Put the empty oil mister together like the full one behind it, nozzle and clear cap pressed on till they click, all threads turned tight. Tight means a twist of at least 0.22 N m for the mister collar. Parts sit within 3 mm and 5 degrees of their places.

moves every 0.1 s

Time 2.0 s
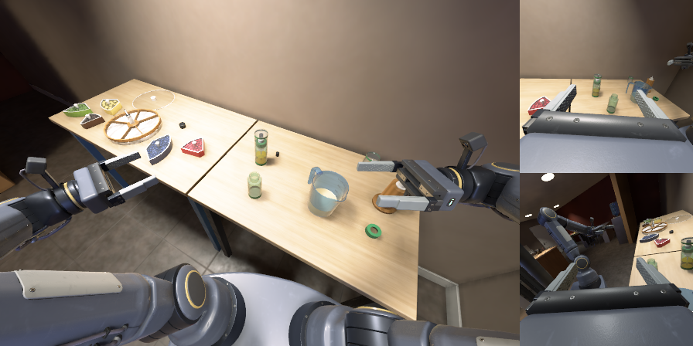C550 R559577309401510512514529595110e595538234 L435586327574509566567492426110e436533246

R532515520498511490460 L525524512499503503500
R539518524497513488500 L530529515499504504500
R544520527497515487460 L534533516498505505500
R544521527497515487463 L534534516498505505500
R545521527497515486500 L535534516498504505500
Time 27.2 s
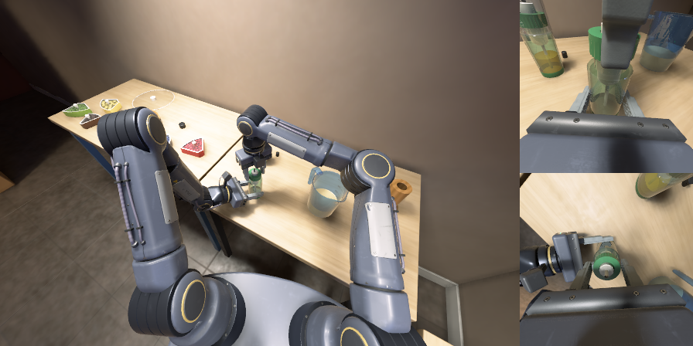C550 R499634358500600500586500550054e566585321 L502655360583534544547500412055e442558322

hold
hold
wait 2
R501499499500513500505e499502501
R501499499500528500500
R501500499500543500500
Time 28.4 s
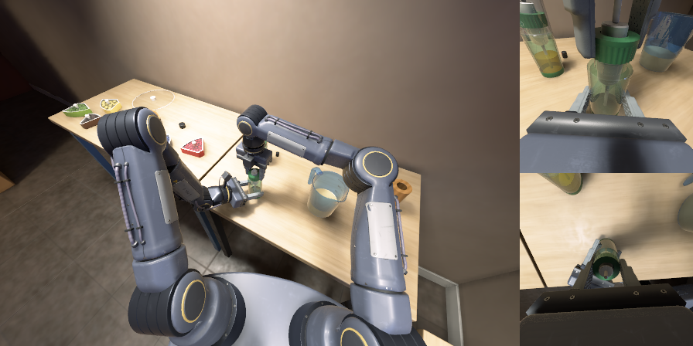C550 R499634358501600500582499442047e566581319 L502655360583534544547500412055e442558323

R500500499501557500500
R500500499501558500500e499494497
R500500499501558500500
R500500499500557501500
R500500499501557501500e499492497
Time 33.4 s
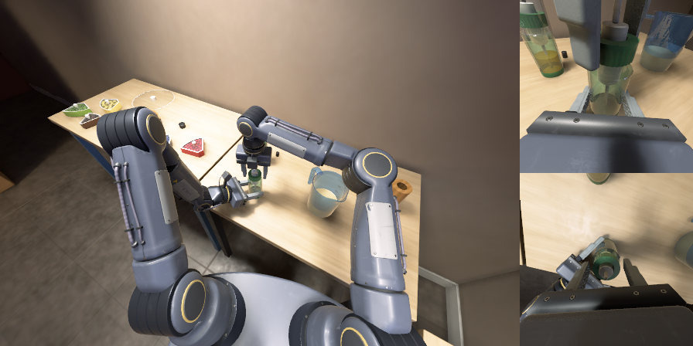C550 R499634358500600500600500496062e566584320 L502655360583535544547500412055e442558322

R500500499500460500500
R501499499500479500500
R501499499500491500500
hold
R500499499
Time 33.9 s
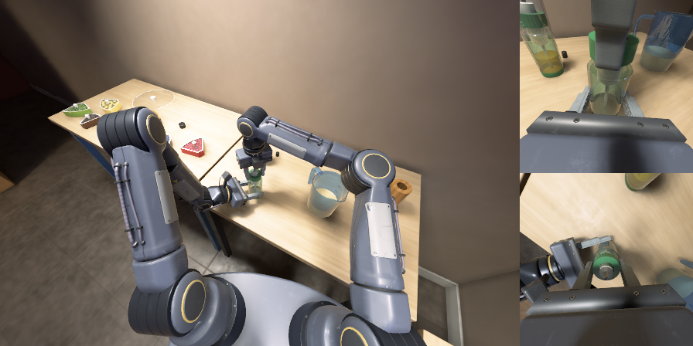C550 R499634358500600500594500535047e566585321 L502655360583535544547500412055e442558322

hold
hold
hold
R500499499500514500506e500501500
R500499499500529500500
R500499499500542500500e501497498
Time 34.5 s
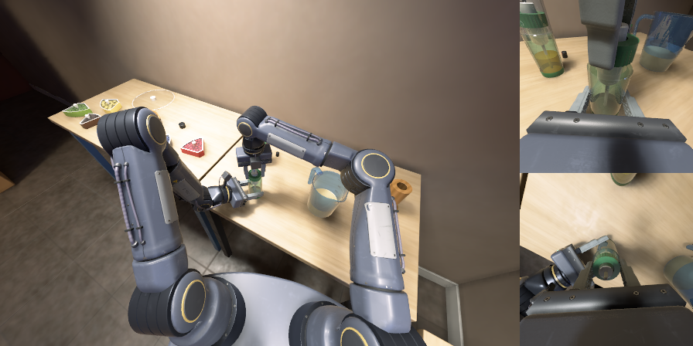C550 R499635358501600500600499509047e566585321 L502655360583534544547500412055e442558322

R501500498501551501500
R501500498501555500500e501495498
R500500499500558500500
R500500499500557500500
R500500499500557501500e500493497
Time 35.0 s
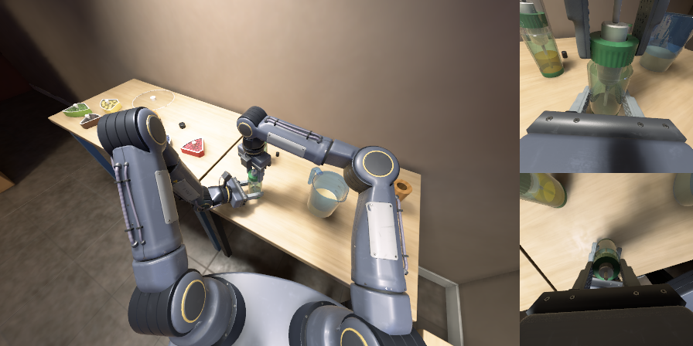C550 R499635358501600500562500422047e566581319 L502655360583534544547500412055e442558323

R500500499500558500500
R500500499500557500500e498494498
R500500499501557500500
R500500499501557500500e499493497
R500500499500556500500
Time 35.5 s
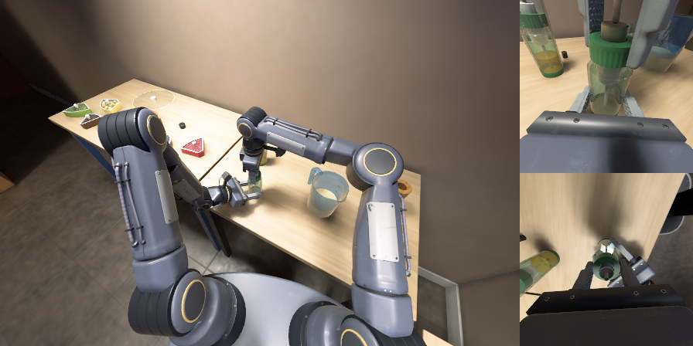C550 R499635358500600500478500403047e565577318 L502655360583534544547500412055e442559323

R500500499500558500500
R500500499501557500500e498492496
R500500499501557500500
R501500499500557500500
R501500499500556500500e496493496
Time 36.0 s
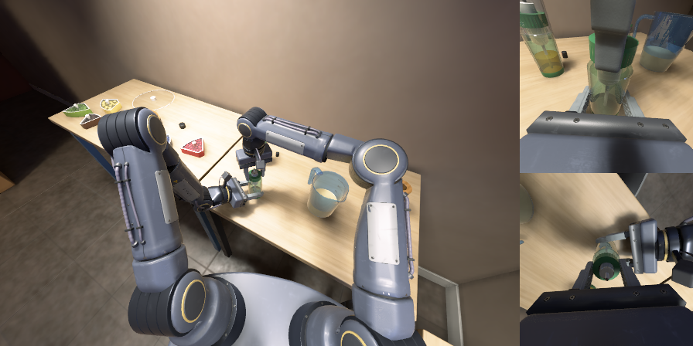C550 R499635358500600500402500478047e564572315 L502655360583534544547500412055e442558323

R501500499500549500500
R500500499500539500500
R500500499500530500500
R500500499500524500500
R501500499500521500500
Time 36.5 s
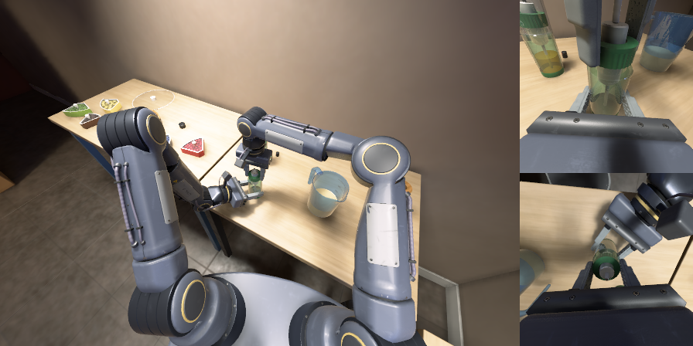C550 R499635358500600500407500537047e562569313 L502655360583534544547500412055e442558323

R501500499500520500500e499499500
R501500499500521500500
R501500499500521500500
R500500499500521500500
R500500499500521499500
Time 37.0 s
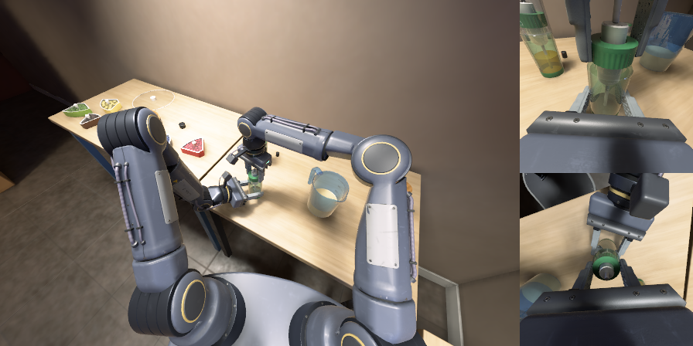C550 R499635358500600500424500565047e562567312 L502655360583535544546500411055e442558323

R500500499500522499500e497499499
R500499499500497500500 L500499499500500500500
R501499499
hold
L501499499
hold
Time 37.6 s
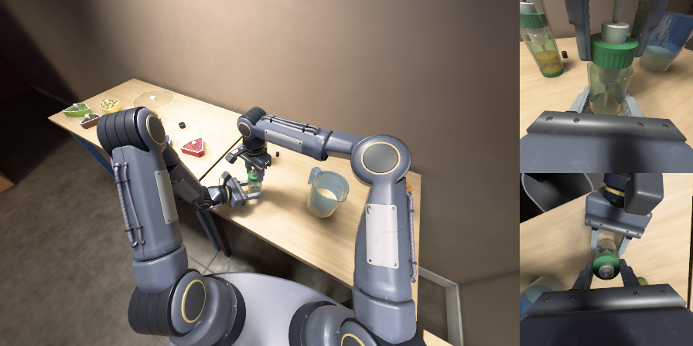C550 R499635358500600500428500569047e561567312 L502655360583534544547500411055e442558322

R500499498500500500500
R500499498500505500500
R500499498500512500500
R500499499500517501500
R501499499500517500500
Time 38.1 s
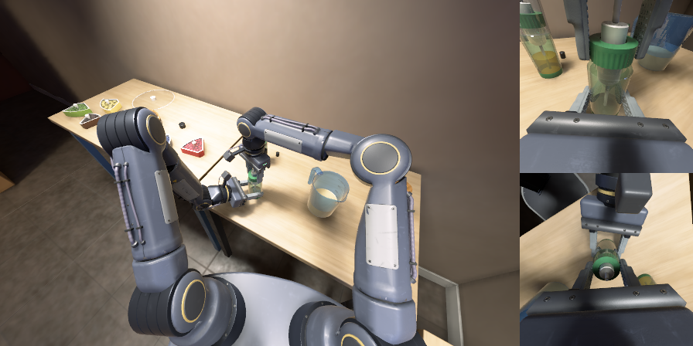C550 R499635358500600500437500577047e561566312 L502655360584534542544500410055e442558322

R501499500500512500500
R501499499
hold
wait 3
R502499499
hold
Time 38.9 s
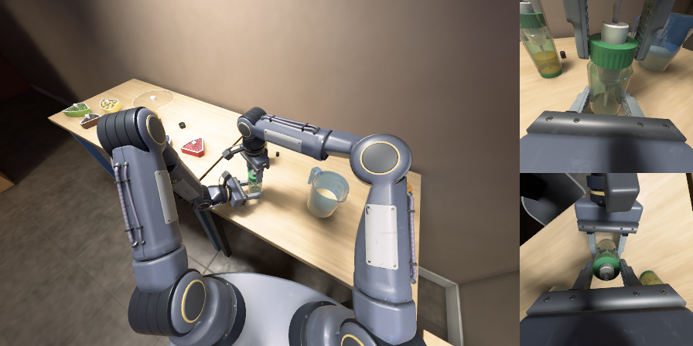C550 R499635358500600499444500583047e561566311 L502655360584534542545500411055e442558322

hold
R501499499500501500519
hold
hold
hold
hold
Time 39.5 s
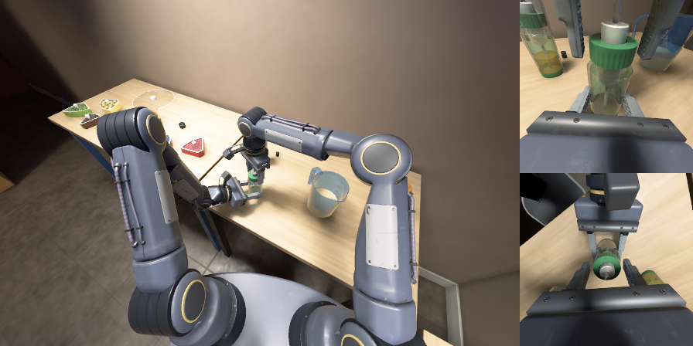C550 R499635358500600499444500583066e561566311 L502655360583534543546500411055e442558322

hold
R501500499500508500500
R501500499500519500500
R501499499500528500500
R500499498500531500500
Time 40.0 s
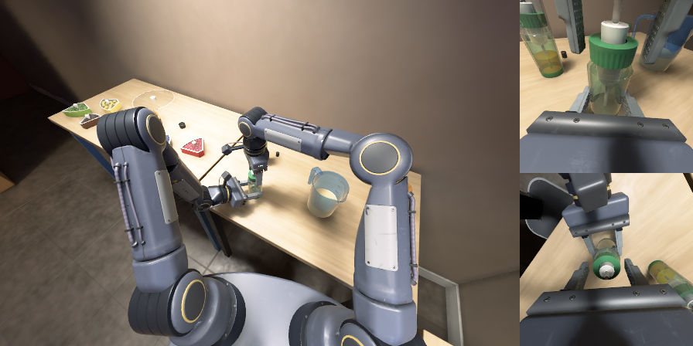C550 R499635358500600499465501594066e560564310 L502655360583534543546500411055e442558322

R500493499501526500500e498496497
R501482499501515501500
R505470507501508504500
R509463518502507507500
R514461529503510510482
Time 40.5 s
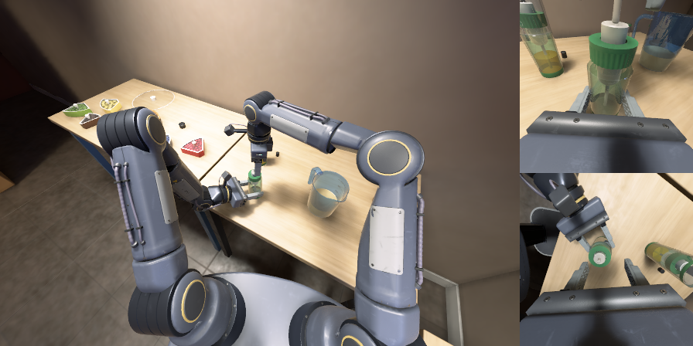C550 R501623363493600502495498600066e561561308 L502655360583534543546500411055e442558322

R517464536503511511500
R519469540503511510500
R520472543503511510500
R520475543504510510500
R522476545504511511500
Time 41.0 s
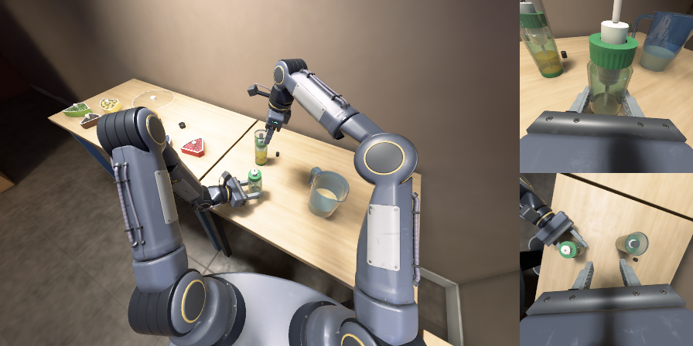C550 R511608385476596510516493599048e562564310 L502655360583534543546500411055e442558322

R520483541503510510500
R516493534503509508500
R513500529503507506500
R514504527503507506500
R514517528503508507500
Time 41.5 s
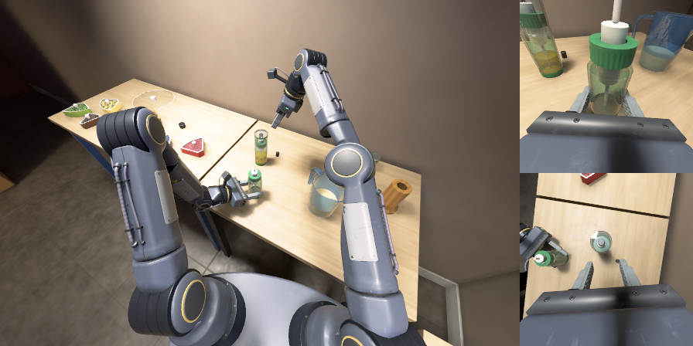C550 R518606402465592519531493595048e553577317 L502655360583534543546500411055e442558322

R515530529503510509500
R513535524503510509500
R508533515502508508500
R504529508502507507500e537504499
R503535508503508508500
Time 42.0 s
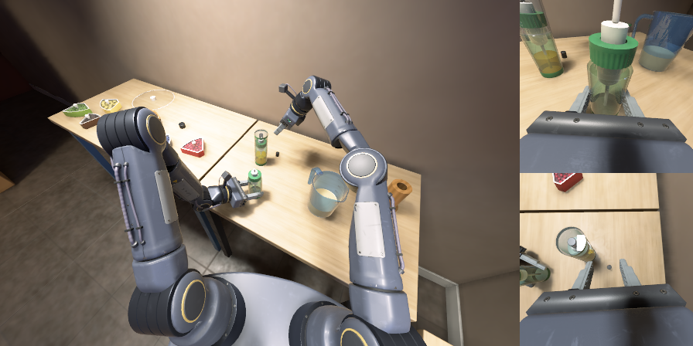C550 R523624412456585528545495589048e564584320 L502655360583534543546500411055e442558322

R504543508504510509500
R503550506503511510500
R501552504503511511500
R500544502503510509500
R501533501502508507500
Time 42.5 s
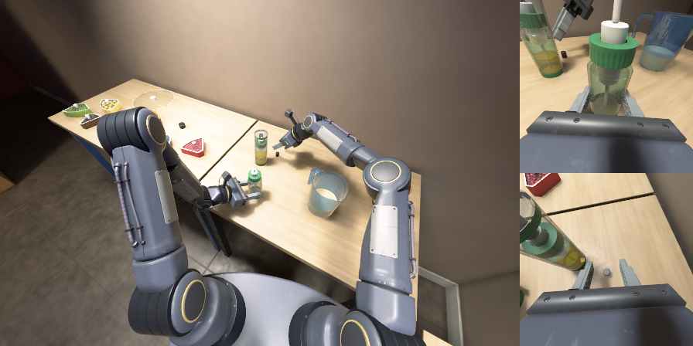C550 R523648415449576540561499579048e581591319 L502655360583535543546500411055e441558322

R500519500502505504500
hold
hold
hold
hold
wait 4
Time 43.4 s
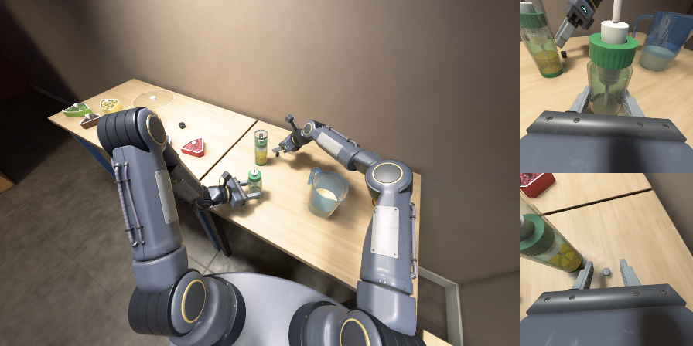C550 R523651416448574543563500577048e583593319 L502655360583534543546500411055e441558322

R499509498500500501490e502511502
R499518498
R499523498
R500518499500500500464
R500513498
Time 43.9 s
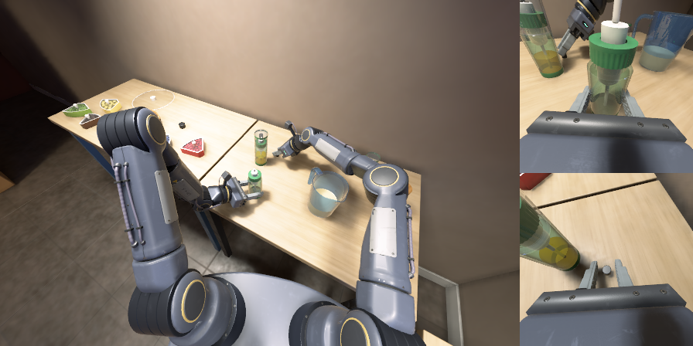C550 R523659415447574543563500577024e583598320 L502655360583534543546500411055e441558322

R501505499
hold
hold
R501490498
R500475498
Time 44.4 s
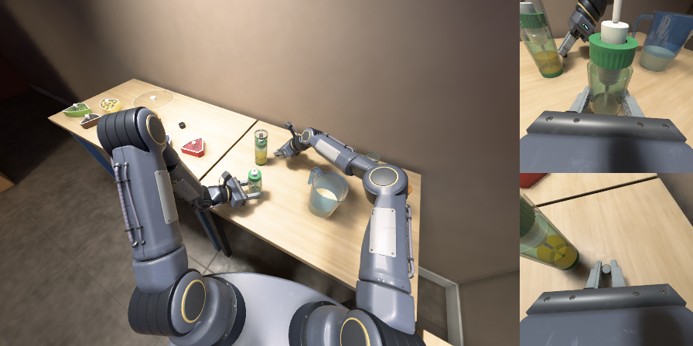C550 R523658415447574543563501577016e584598320 L502655360583535543546500411055e441558322

R499456498500499500500
R499445496500498500500
R499441494e499475493
R497440492501498500500
R496443488
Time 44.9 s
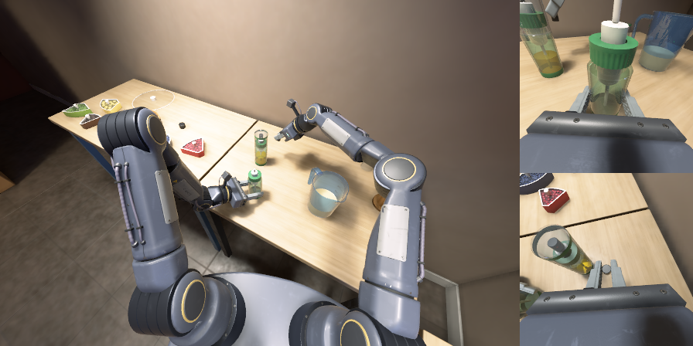C550 R522631413447574542561500579016e583585316 L502655360583534543546500411055e441558322

R495443484500498501500
R492446476500498501500
R490452469500498500500
R485463459500498500500e511470476
R483476452500498500500e515473474
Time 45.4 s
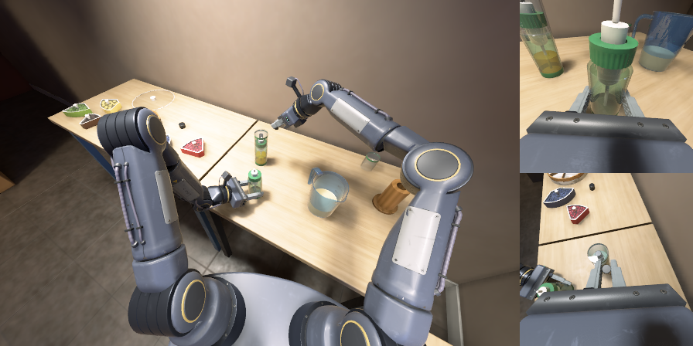C550 R516607398445573540559500581016e585567307 L502655360583534543546500411055e442558322

R482493448500498501500
R481504446500498501500
R481513446500498500500
R481515447500498500500
R481518447500498500500e496476475
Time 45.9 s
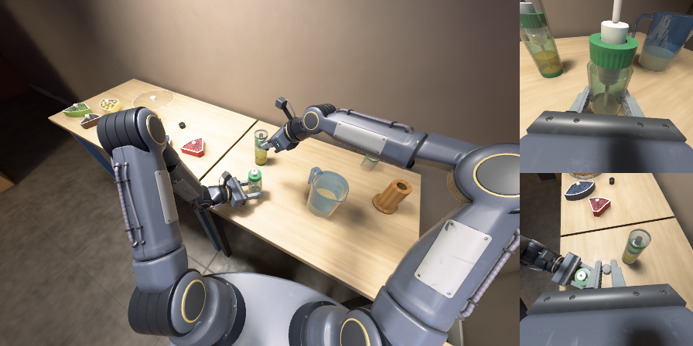C550 R507611371443573539557500582016e591555292 L502655360583534543546500411055e441558323

R482519451500498500500e488475475
R486518461e487480482
R491516473e490488489
R496510486e495495496
Re498499500
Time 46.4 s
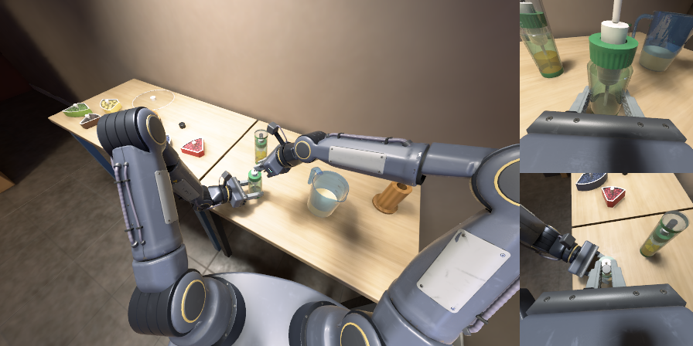C550 R501619357443573538556500583016e586546284 L502655360583534543546500411055e442558323

R501499499500499500500
R501499499
hold
R498499499
R493500503e490499504
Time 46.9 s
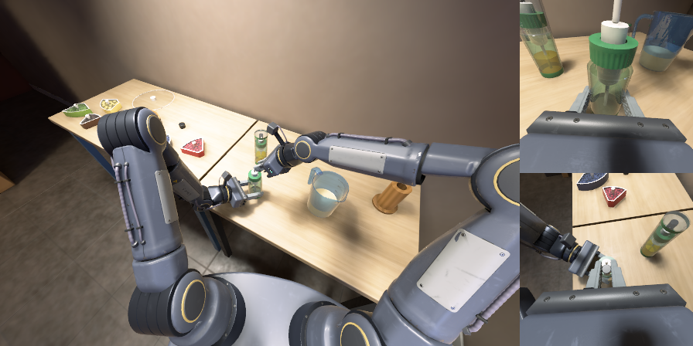C550 R501619357442573538555500584016e587546284 L502655360583534543546500411055e441558323

R488501506e484498507
R488503506e486500508
R491506504
R496508502
R499508500
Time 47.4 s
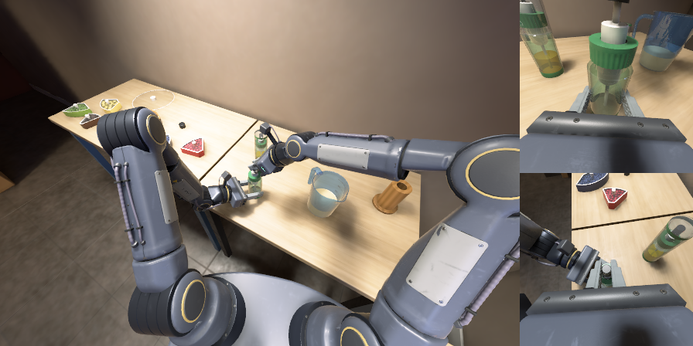C550 R496621360442572538555500584016e581546287 L502655360583534543546500411055e442558323

R501509498
R501512498
R501513499
R500515499
R500515499
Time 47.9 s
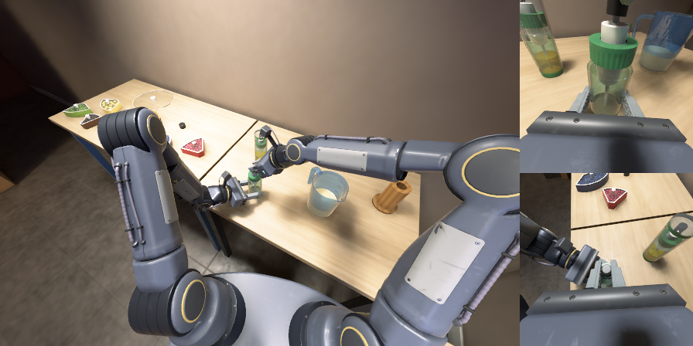C550 R496623360442571539555499584016e581547289 L502655361583535543546500411055e441558323

R500512499
R501504498e495498500
R501499498e494496497 L501499499500500500500
R501497498
hold
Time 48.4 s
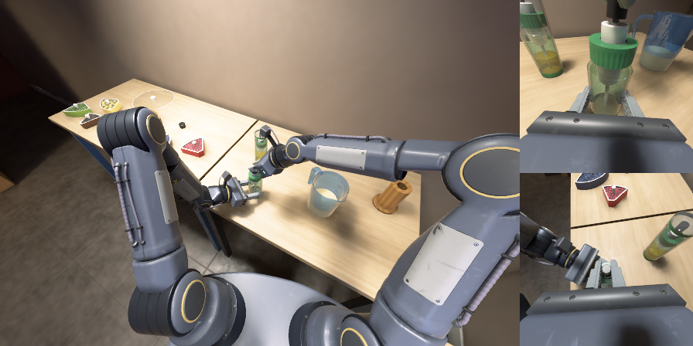C550 R497623360443573538555500584016e580546287 L502655360583534543546500411055e442558322

L500499499
hold
R500498499500500501525
R500498499
hold
hold
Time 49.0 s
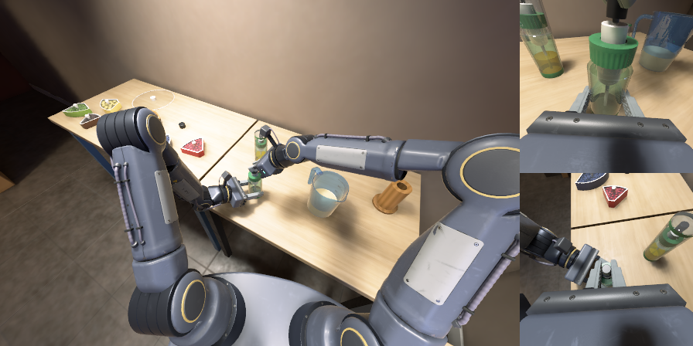C550 R496623360442572538555500584022e580546287 L502655360583535543546500411055e442558322

hold
hold
R501498499
R502488499500501500500
R505478500500502500540
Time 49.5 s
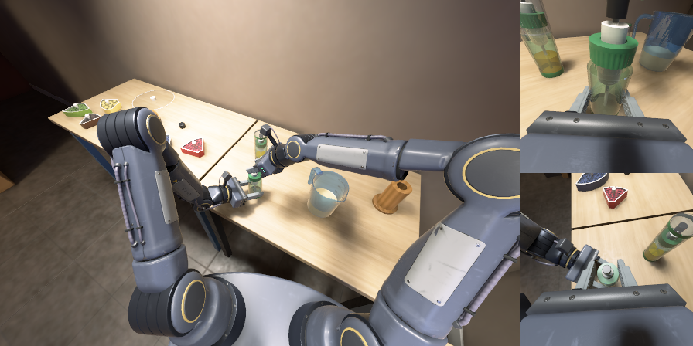C550 R497621360442572538555501583041e580545286 L502655360583535543546500411055e442558322

R519475504500504499540
R534480509500506499540
R549489514500508500540
R554499516500508500538
R558505517500509500500e523506493
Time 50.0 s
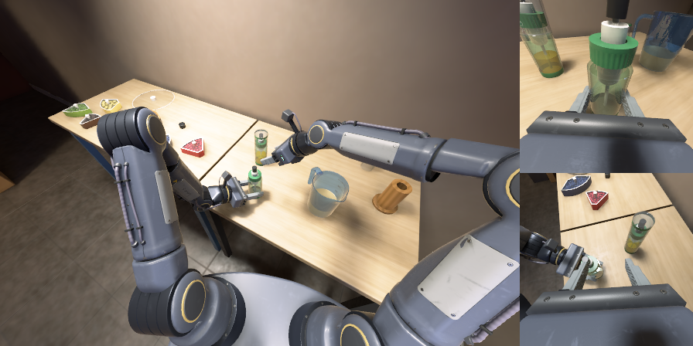C550 R514614365447573544564500577076e586543279 L502655360583535543546500411055e442558323

R558508517500509500500
R557510516500509500500
R556511516499509500500
R555511515500508500500
R556511516500509499500
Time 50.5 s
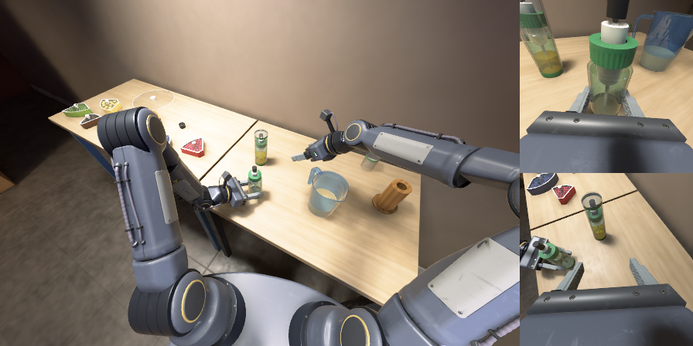C550 R544619374454573551575501566085e596547276 L502655360583535543546500411055e442558323

R556511516500509499500
R556511516500509500500e517513503
R557511515500509500500e518515504
R558511516500509499500e516515505
R555510516500509499500
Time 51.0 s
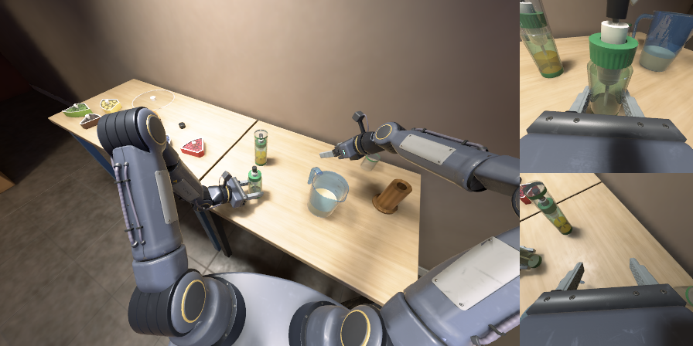C550 R573625383463573557585500553085e604553277 L502655360583535543546500411055e441558323

R556512515500509500500
R556511515500509500500
R558511516500509500500
R555511516500508499500
R555513515500509499500
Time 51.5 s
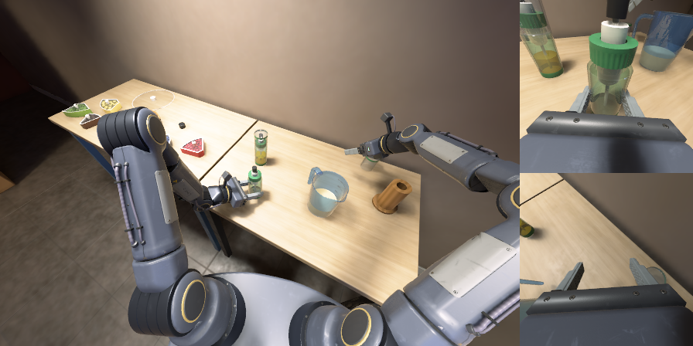C550 R602631391473574562592501540085e610561282 L502655360583535543546500411055e441558322

R555514515500509500500e512526514
R552515514500509500500e512529515
R541515511500507500500
R528513507500505499500
R513507503500503499500
